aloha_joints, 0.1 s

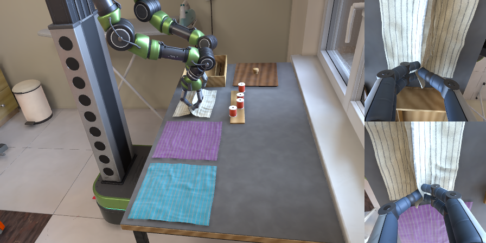R joints -19 9 63 12 -109 18, 401 -93 44, 2 0 -100, 100 1 2, 0, tips 0 -14 142, 12 0 144, -12 -1 144. L joints -19 6 66 13 -109 20, 385 90 45, 2 0 -100, -100 0 -2, 0, tips 0 -6 141, 12 -18 145, -12 -19 145. Torso joints 757. Base. Camera 650 -1215 729, -22 80 -55, 97 20 -11
[-0.339, 0.108, 1.153, 0.226, -1.904, 0.344, 0.00, 0.000, -0.006, 0.141, 0.012, -0.018, 0.145, -0.012, -0.019, 0.145, -0.324, 0.152, 1.095, 0.206, -1.895, 0.318, 0.00, 0.000, -0.014, 0.142, 0.012, 0.000, 0.144, -0.012, -0.001, 0.144, 0.757, 0.000, 0.000, 0.000]

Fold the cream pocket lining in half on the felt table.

[-0.349, 0.073, 1.222, 0.225, -1.921, 0.361, 0.00, 0.000, -0.017, 0.134, 0.012, -0.007, 0.141, -0.012, -0.007, 0.141, -0.327, 0.117, 1.167, 0.208, -1.912, 0.327, 0.00, 0.000, -0.001, 0.136, 0.012, -0.009, 0.139, -0.012, -0.013, 0.138, 0.757, 0.000, 0.000, 0.000]
